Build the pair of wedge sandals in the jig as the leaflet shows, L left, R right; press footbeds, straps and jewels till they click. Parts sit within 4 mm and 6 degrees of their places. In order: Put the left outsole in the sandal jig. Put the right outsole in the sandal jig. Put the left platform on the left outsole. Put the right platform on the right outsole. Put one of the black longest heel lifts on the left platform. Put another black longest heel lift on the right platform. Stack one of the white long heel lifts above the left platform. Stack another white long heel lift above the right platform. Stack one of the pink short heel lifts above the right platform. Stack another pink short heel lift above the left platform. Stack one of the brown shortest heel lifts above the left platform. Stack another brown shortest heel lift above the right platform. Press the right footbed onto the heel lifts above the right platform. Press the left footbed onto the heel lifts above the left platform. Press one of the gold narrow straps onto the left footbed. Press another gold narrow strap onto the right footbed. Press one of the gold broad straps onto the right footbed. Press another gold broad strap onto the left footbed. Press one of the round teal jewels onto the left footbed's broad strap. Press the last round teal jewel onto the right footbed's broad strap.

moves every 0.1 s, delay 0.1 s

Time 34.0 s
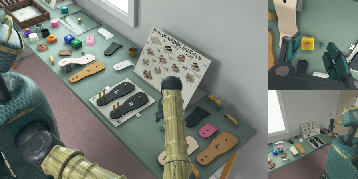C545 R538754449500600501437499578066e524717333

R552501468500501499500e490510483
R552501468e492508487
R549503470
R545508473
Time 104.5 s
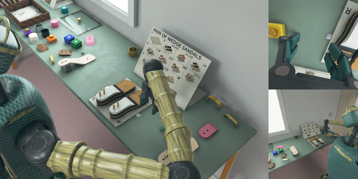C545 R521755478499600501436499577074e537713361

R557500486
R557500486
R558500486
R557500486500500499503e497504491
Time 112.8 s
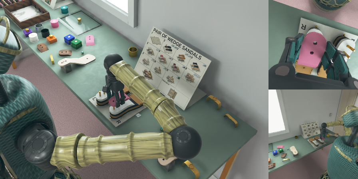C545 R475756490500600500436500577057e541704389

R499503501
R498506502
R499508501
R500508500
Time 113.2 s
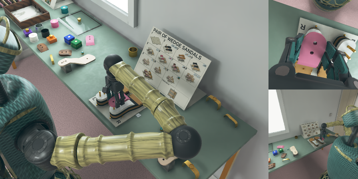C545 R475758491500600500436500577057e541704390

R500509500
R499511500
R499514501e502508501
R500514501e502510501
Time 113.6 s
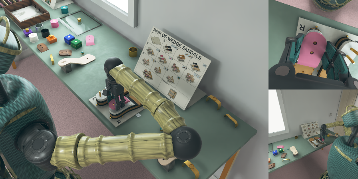C545 R475763491500600500436500577057e542707390

R500513500e502508499
R499509500e501504500
R499504500e501502500
hold
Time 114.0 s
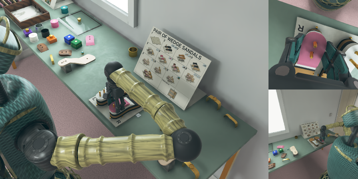C545 R475767491500600500436500577057e542709391

hold
hold
R500500501500500500514
hold
hold
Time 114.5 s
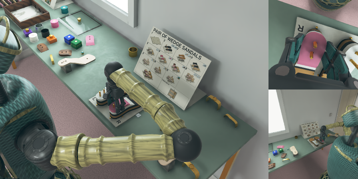C545 R475767491500600500436500577062e543709391

hold
R500495500
R500487500
R506478497
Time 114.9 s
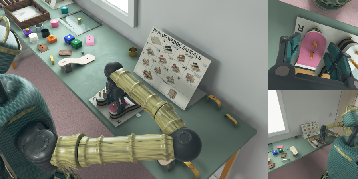C545 R475767491500600500436500577071e542709391

R517471492e497494480
R532472487500494500500e496499468
R546480483500483500500e496508458
R551489480500473500500e495514456
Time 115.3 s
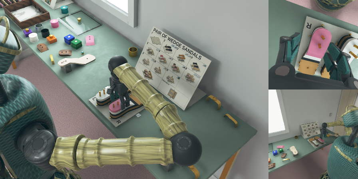C545 R485755487500600501430499572071e540708377

R549496481500467499500e494513461
R546499482500466499500e494514465
R543500484499468499500e495514471
R540500485499473499500
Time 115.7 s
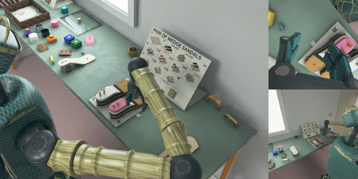C545 R506753478499600501405499531071e538714361

R534501487500479499500
R526502489500487499500
R517503493499494499500
R509503497
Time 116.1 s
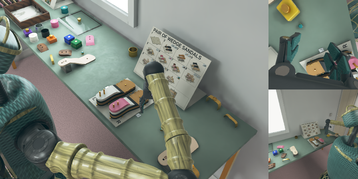C545 R520753472500600501400500505071e535716354

R503501500
hold
hold
R499500501
hold
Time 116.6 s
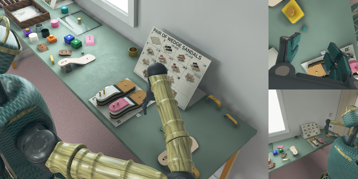C545 R522754472500600500400500504071e535716354

hold
hold
R499499501
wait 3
B499500501
B498500507
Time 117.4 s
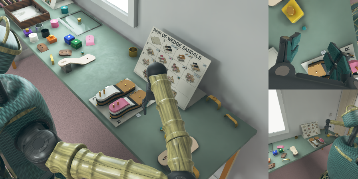C545 R522754472500600500400500504071e535716354

R499500500 B497500516
R499500501500499500500 B495500524
R499500502 B493500532
B492500540
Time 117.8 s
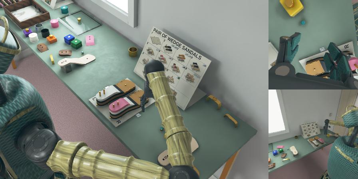C545 R519754478500600500400500499071e537716360

B491500548
B489499554
B487499560
R498499501 B486499565
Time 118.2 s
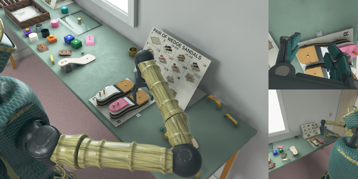C545 R507754497500600500401500484071e542716383

B486499569
B485499574
B484499576
B484499578
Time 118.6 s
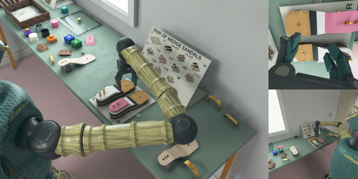C545 R485754521500600500407500464071e543716417

B483499581
B483499583
B483498582
B484498580
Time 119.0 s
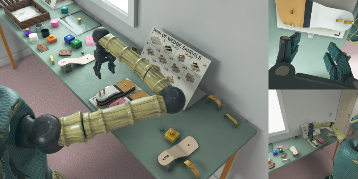C545 R449754544500600500420500440071e532716466

B484499576
B485499573
B485499572
B486499568
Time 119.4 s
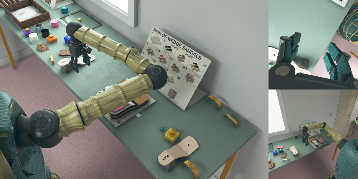C545 R419754554500600500434500425071e519716491

B487499562
B489499555
B490499550
R500500500 B491499543
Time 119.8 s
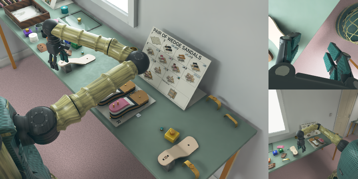C545 R387754558500600500452500412071e496716519

B493499535
R501499499 B495499527
R501500500 B496499519
B498499511
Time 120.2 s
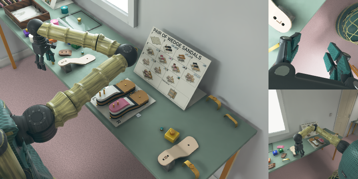C545 R372754558500600500460500408071e487716527

R501499499
hold
hold
hold
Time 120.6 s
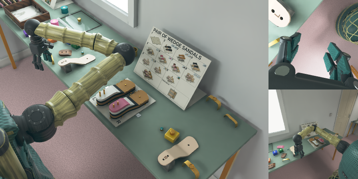C545 R370754558500600500462500408071e485716529

R502500506500499500500 B500500500
R506500515500497500500
R512500526500491500500
R516499535500484500500
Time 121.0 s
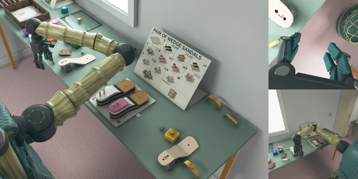C545 R371754561500600500464500407071e486716529

R520499544500476500500
R523500551501469500503e502505499
R523500551501466500500e500506501
R522500547501465500500e497504503
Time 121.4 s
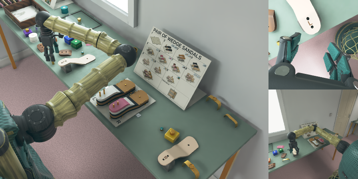C545 R380754580500600500498500400071e487717528

R521499545501464499500e497502503
R520499544501464499500e494500505
R519500543501464500500e493501506
R518500542501464500500e492502507
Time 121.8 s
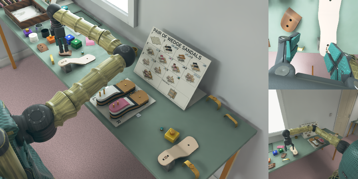C545 R390754600500600499550499413074e485718530

R519499543501464500500
R519499544501464500500
R520500546501464500500
R521500548502465500503e483501513
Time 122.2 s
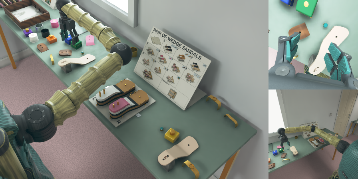C545 R399754619500600499588500452074e481718533

R522501551502467500500
R522503551501469499500
R521505548501476499500
R519509543502485500500
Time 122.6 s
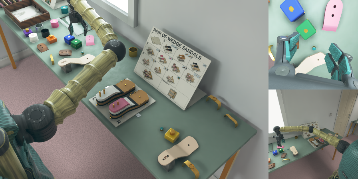C545 R410755641500600499600500501077e472718540

R517514538502493500500e476505515
R515519535
R510526527
R506528517
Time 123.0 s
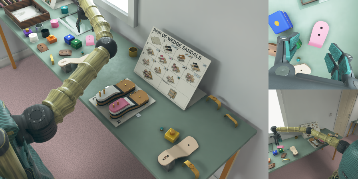C545 R418761658499600499599501515077e461719547

R503523508
R500516503
R499507500
hold
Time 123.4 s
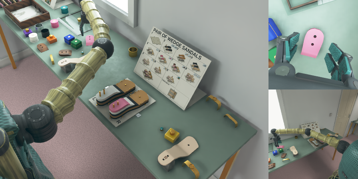C545 R420772663500600500599500515077e457722549

hold
hold
hold
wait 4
R499504500
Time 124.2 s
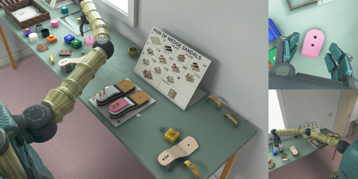C545 R420772663500600500599500515077e458722548

R499510501500500499500e498507501
R499515501e499509500
R500517500e500508501
R500513500e501507499
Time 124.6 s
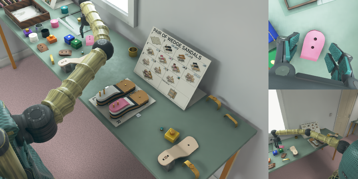C545 R420776664500600500599500515077e457724549

R500509499
R499508499
R499506500
R499503500
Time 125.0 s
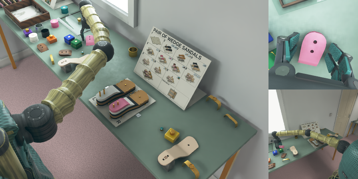C545 R420781664501600500599499515077e457727549

hold
R500499499500500500488
hold
hold
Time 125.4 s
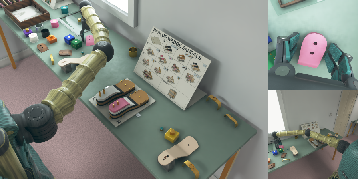C545 R420782664500600500599500515076e457727549

hold
R499499499500500500481
hold
hold
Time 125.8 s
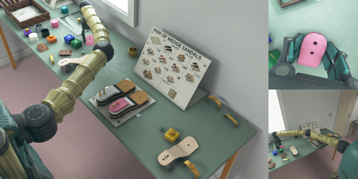C545 R420782664500600500599500515057e457727549

hold
hold
hold
R500490500
R500480499
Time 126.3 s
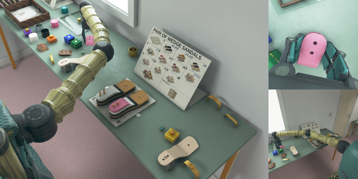C545 R420781664500600500599500515057e457726549

R501466493
R503456485e515486491
R507455470e530487483
R511463456500501500500e544490474
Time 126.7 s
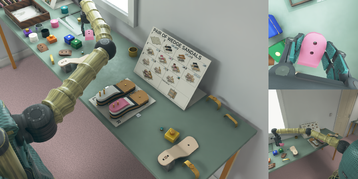C545 R422765657501600501599499515057e465720544

R514472446500509500500e550495469
R514480442499518500500e548501467
R513488444498527501500e543503467
R513493448498534501500e538505468
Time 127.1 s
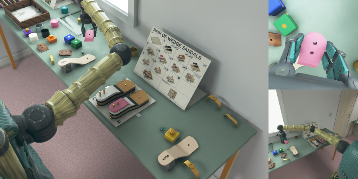C545 R426756636501600502600499496057e481719533

R512496453499536501500e533506470
R510498456499536500500e528506473
R509499459499537500500e525506474
R509500462499537501500
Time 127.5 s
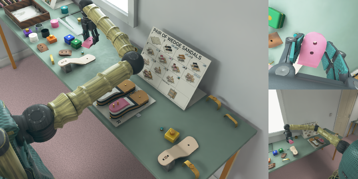C545 R432754614501600502579500439057e499722517

R509500463499537501500
R509500464499537500500
R508500465499537500500
R507500466499536501500
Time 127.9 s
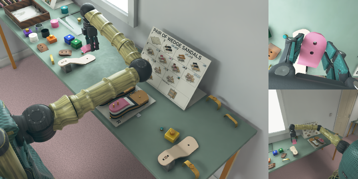C545 R435754599501600501535501406057e507725505

R508500467499536501500
R508499468499537500500
R508499468499537500500
R507500467500537500500
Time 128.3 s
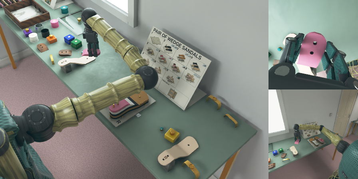C545 R438754586501600501488501401057e512727497

R507500467500537500500
R507500468499536501500
R508500468499536501500
R508500467499537500500
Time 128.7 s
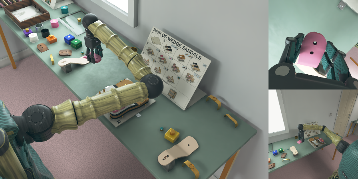C545 R441755572500600501437501422057e518730487

R508499467500536500500e512505474
R507499467500536500500e511503473
R507500466499537500500
R508500465499536500500
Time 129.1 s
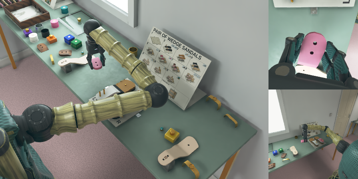C545 R445755557501600501406501467057e523733475

R509499464500536501500
R509499462500536501500
R509500460499536500500
R510500458499536500500
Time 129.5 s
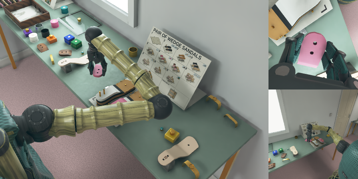C545 R449754541500600501402500522057e527737461

R511500456499534500500
R511500455499532501500
R509500460500526501500e504499454
R508500467500519500500e504485454
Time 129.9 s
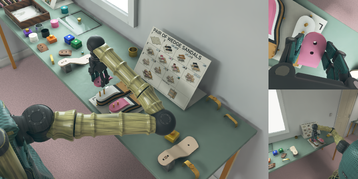C545 R454755520500600502428499569057e530742437

R505501476499511500500e502482465
R503502485e500489478
R501502493499501500500e500495490
hold
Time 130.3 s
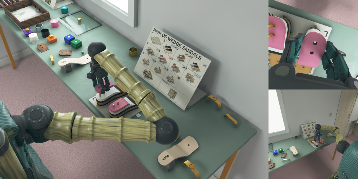C545 R455755513500600501435500576057e530737427

hold
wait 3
R500500500
R500500501
hold
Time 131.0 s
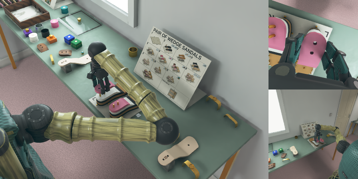C545 R455756513500600500435500576057e530736426

hold
hold
R500502500e500495497
R500506500e500492494
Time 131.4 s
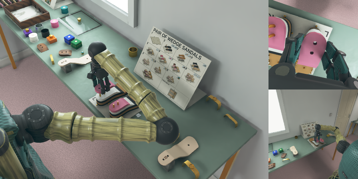C545 R455756513500600500435500576057e530735426

R499507500501501500500e500491492
R499508500e500492491
R500509499e500494491
R500511500
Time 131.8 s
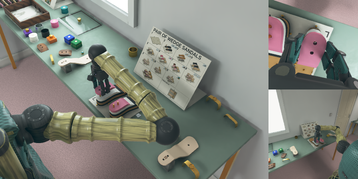C545 R455760513500600501436499577057e530732424

R500513500
R499514500
R499511500
R499508500
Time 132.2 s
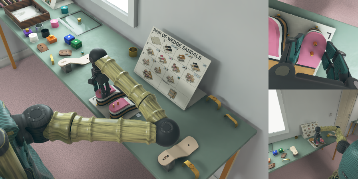C545 R456765513500600501436499577057e530732421

R500504500
hold
hold
R499500500500500500514
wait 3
